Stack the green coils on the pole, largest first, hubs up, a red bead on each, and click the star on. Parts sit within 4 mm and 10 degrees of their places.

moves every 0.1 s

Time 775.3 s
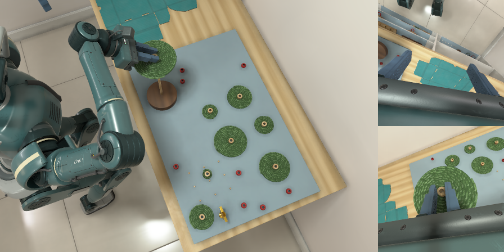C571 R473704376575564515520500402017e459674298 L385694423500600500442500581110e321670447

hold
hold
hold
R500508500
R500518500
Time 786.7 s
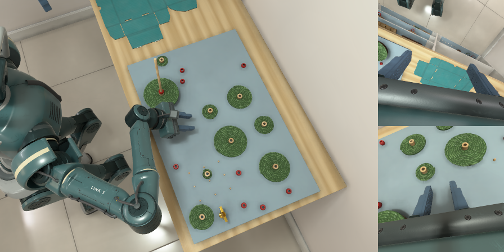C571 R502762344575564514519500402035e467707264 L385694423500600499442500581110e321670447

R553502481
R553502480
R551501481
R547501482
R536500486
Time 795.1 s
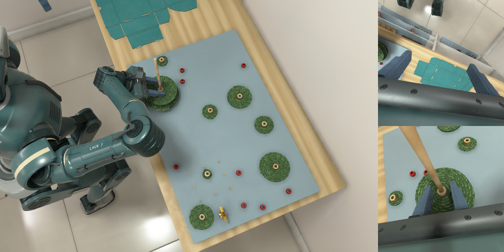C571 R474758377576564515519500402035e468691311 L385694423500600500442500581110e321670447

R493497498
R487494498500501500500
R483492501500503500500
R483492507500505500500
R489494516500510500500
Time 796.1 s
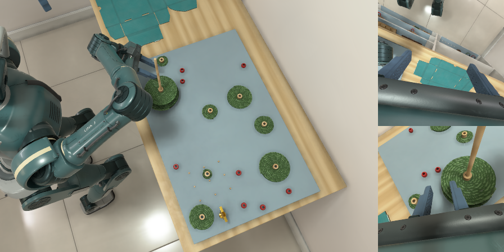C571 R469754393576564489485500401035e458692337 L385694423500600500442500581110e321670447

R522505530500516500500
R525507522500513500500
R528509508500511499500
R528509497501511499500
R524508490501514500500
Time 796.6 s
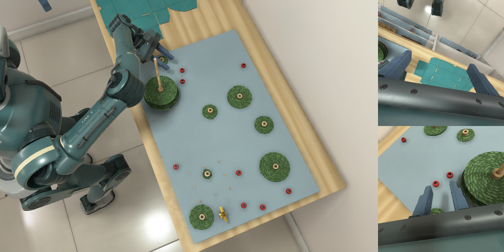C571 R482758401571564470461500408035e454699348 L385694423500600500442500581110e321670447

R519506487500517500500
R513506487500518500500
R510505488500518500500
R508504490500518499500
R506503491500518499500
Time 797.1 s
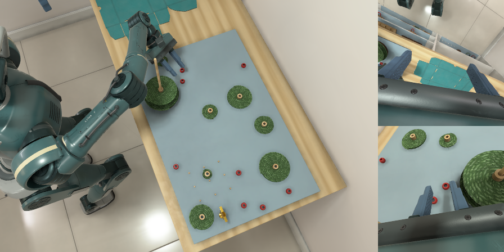C571 R489761395558564450434500425035e453706351 L385694422500600500442500581110e321670447

R505503492500518500500
R505503492500518500500
R504503492500518500500
R504502493500516500500
R503502494500512500500
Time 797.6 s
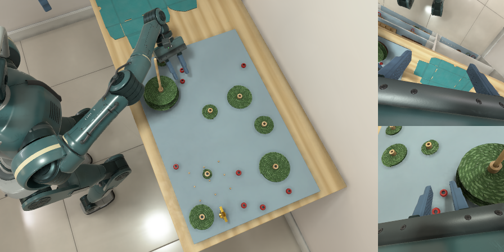C571 R491762391539564434414500450035e450714356 L385694423500600500442500581110e321670447

R502502496500508500500
Re496502504
hold
R500499500500500499500
hold
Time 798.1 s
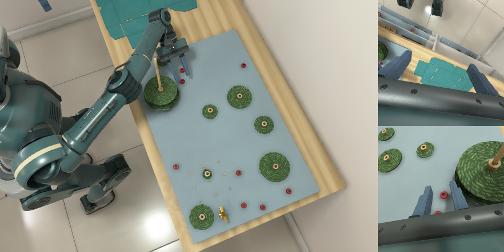C571 R491763390534564432410501456035e448716358 L385694423500600500442500581110e321670447

hold
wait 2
R501505500500500500494
R501511500
R500516501
R500516501
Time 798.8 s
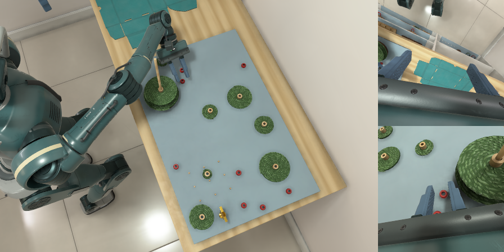C571 R491766390534564431410501456029e448718358 L385694423500600500442500581110e321670447

R500513500
R500509500
R500505500
R500503500
hold
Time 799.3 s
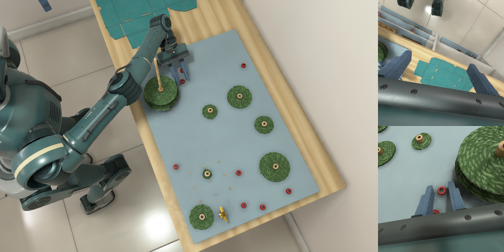C571 R491771390534564431410501456029e448721359 L385694423500600499442500581110e321670447

hold
R500500500500500500472
hold
hold
hold
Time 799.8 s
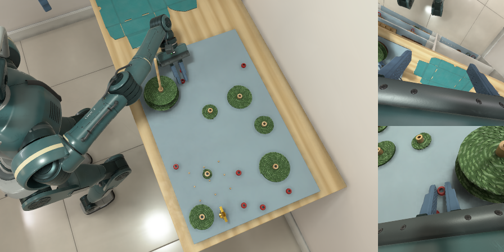C571 R492771390534564431410501456017e448721359 L385694423500600500442500581110e321670447

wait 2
R500495501500499500500
R498488504500497500500
R495480509500493500500
R492476514500488500500
R491473517500483500500
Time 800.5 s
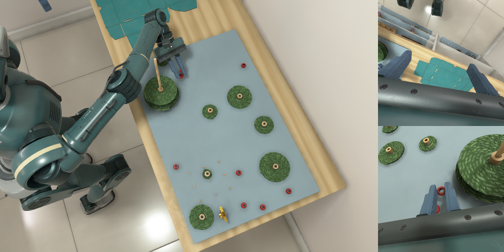C571 R490764394541564435415501447017e448715358 L385694423500600499442500581110e321670447

R490471517500481501500
R489470515500481501500
R489470513500482500500
R490469510500482500500
R491467506500481500500
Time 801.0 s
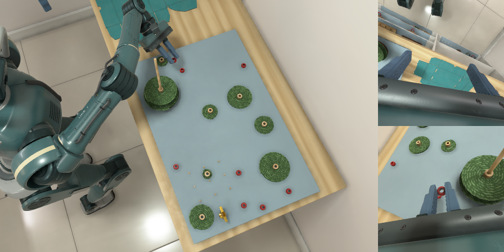C571 R484748401560564452437501422017e448700354 L385694423500600499442500581110e321670447

R491465501500481500500e502464478
R491464498500481500500e502464475
R491463494500482500500
R492461490500482500500
R493460485500481501500
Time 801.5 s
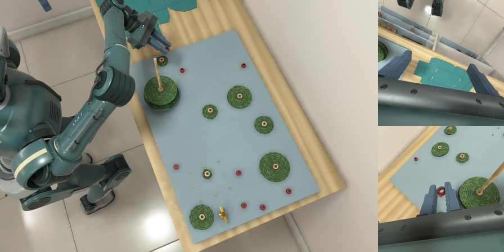C571 R479729399573564476468501405017e450682339 L385694423500600499442500581110e321670447

R493458482500481501500
R493458478500482500500
R493459475499482500500
R492461471499482500500
R492465468500482500500
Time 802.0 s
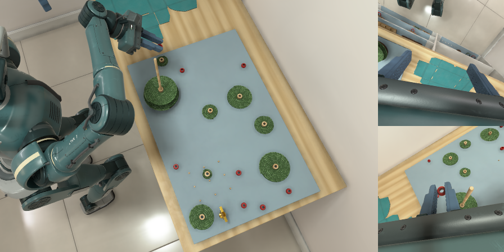C571 R475708387577564501502500400017e453670314 L385694423500600499442500581110e321670447

R493475469500485500500
R495487474500489500500
R497500485
R499507494499498500500
R500510499e500500498
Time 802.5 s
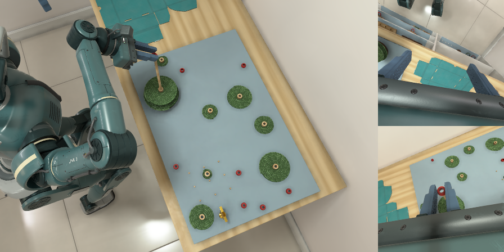C571 R473702376576564515519501402017e455670297 L385694422500600499442500581110e321670447

R500509500
R500508500
R500507500
R500504500
hold
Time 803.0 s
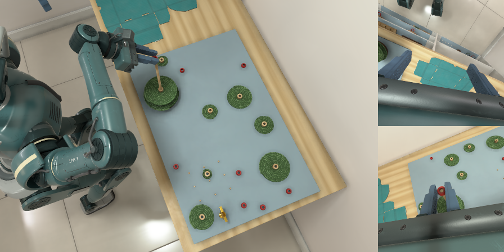C571 R473706376576564515519500402017e455670297 L385694423500600499442500581110e321670447

hold
R500508500
R500518500
R500534500
R500547500
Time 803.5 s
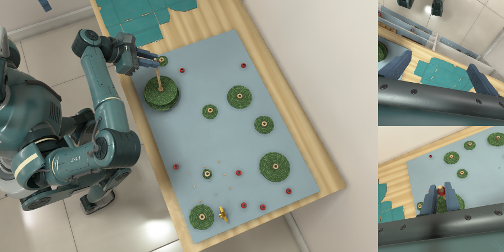C571 R473713376576564514519500402017e457672298 L385694423500600500442500581110e321670447

R500555500e512515510
R500557500e512516513
R500557500e513518516
R500555500e513520518
R500547500e510518516
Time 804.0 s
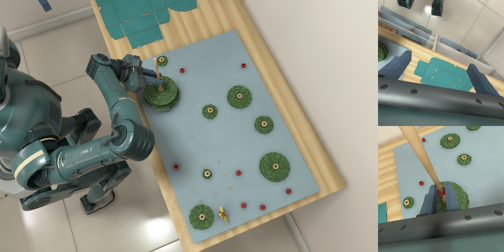C571 R474742376576563514519500402017e464681306 L385694423500600500442500581110e321670447

R499537500e508515513
R500524500e505511509
R500515500e504507505
R500508500e502504503
R500505500500500501518e501502501
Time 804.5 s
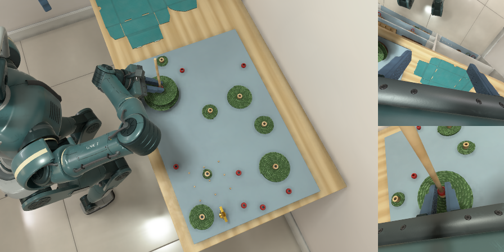C571 R474755376576563514519500402017e466687311 L385694423500600500442500581110e321670447

hold
hold
hold
hold
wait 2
R494497499
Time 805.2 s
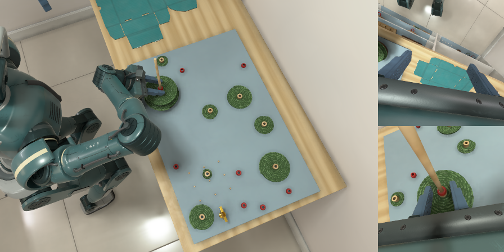C571 R474755376576564514519500402035e466687311 L385694423500600500442500581110e321670447

R487495496
R484494491
R487496484
R496499476
R506501471e503499470
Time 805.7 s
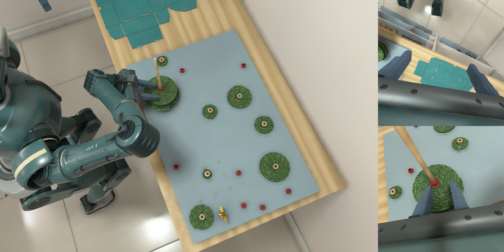C571 R468753370576564514519500402035e466685307 L385694423500600499442500581110e321670447

R521503467e505504456
R533504466e505510445
R542506468e504519440
R545505471e503531440
R548504473e501542442
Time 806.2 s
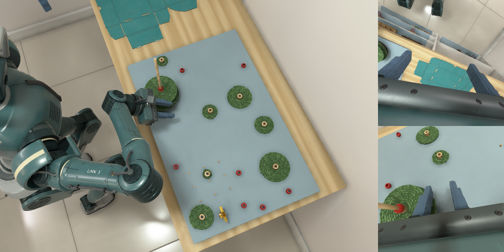C571 R483755355575564514519500402035e468693280 L385694422500600499442500581110e321670447

R549505474500500499500
R550505475e492534457
R549504475e489526464
R549504475e488518470
R549504476
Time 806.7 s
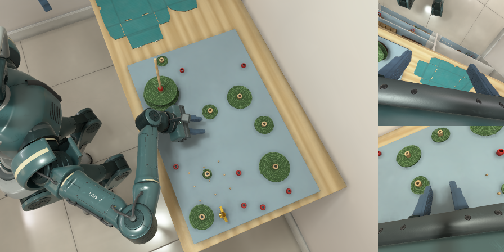C571 R511758340575564514519500402035e464709258 L385694423500600499442500581110e321670447

R549504476
R549504475
R549503475
R549504476
R549504476
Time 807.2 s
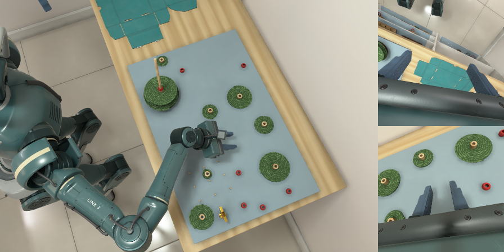C571 R537760327575564514519500402035e461714253 L385694423500600500442500581110e321670447

R549503475
R548502475
R548502476
R547503478
R544503479
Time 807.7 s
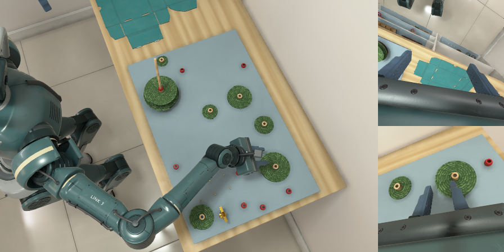C571 R562762313575564515519500402035e464715257 L385694423500600500442500581110e321670447

R533502484
R521500491
R510500497
hold
hold
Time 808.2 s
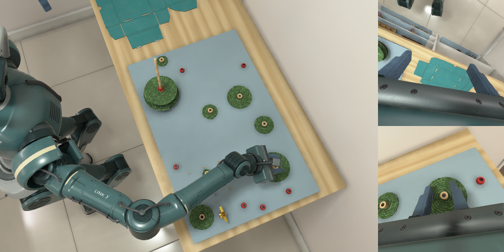C571 R572762308575564515519500402035e467715262 L385694423500600500442500581110e321670447

hold
R499505500500500500494
R499510500
R500515500
R500514501e503501504
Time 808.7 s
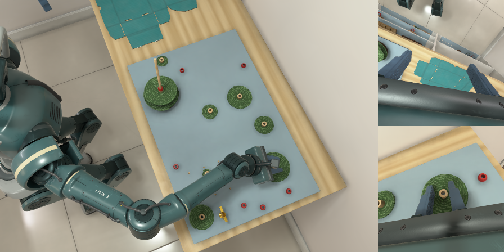C571 R572767309575564515519500402029e468716263 L385694423500600500442500581110e321670447

R500512500
R500507500
R500506500
hold
R500501500
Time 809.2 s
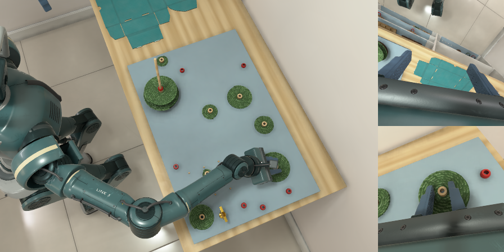C571 R572770309576564515519500402029e468717264 L385694423500600500442500581110e321670447

R500500500500500500472
hold
hold
hold
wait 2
R498495501
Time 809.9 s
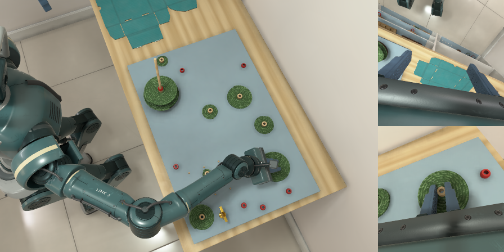C571 R572770309576564515519500402016e468717264 L385694423500600500442500581110e321670447

R495488503
R486478509
R477472516
R468467522
R464465525
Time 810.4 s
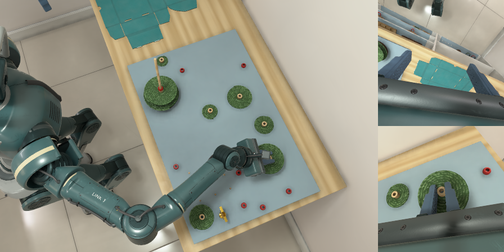C571 R563759315576564515519500402016e465714259 L385694423500600499442500581110e321670447

R463464525e493489492
R463464525e495487496
R463464525
R464464526
R464462525
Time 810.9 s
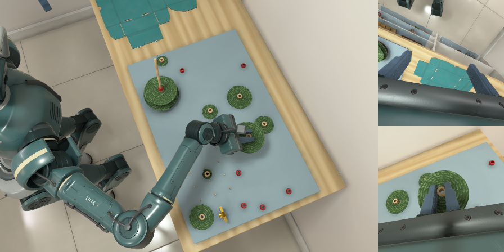C571 R544740328576564515519500402016e462708256 L385694422500600500442500581110e321670447

R464462525
R464462525e500479511
R465462525
R464462525
R463464526
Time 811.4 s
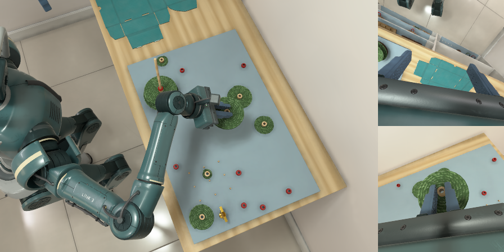C571 R525720341575564515519500402016e463698262 L385694423500600499442500581110e321670447

R462467527
R461469528e498472522
R459472529e496471524
R457476529e495472527
R455482530e495475529
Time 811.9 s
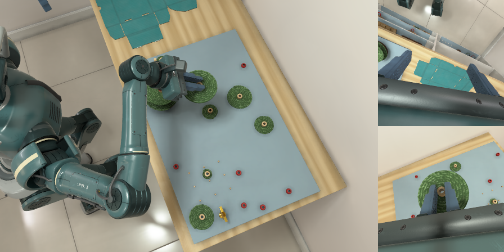C571 R503704355575564515519500402016e461684274 L385694423500600500442500581110e321670447

R455485532e493475532
R454490533e492476534
R454493532e490477535
R457497529e490481534
R464500525e490485530
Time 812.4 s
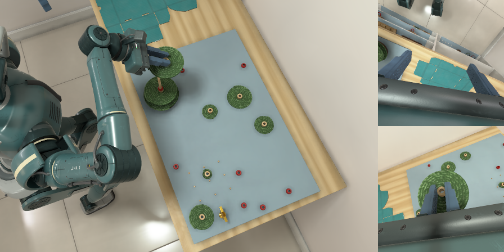C571 R480699372576564515519500402016e457672291 L385694423500600500442500581110e321670447

R477505516
R489508508
R497510502
R500510501
R500508500
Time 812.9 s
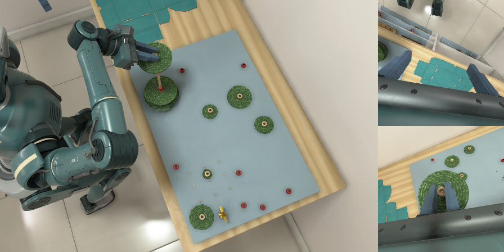C571 R473703376575564515519500402016e456671297 L385694423500600500442500581110e321670447

R500506500
R500504500
hold
hold
hold
R500507500
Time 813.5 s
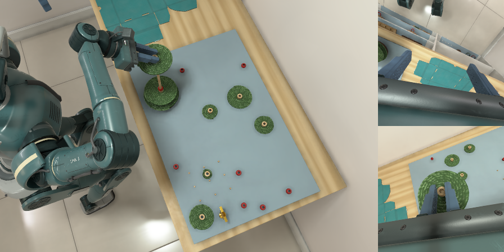C571 R473705376575564515519500402016e456671297 L385694423500600500442500581110e321670447

R500517500
R500532500
R500544500
R500552500e511514509
R500555500e511515512
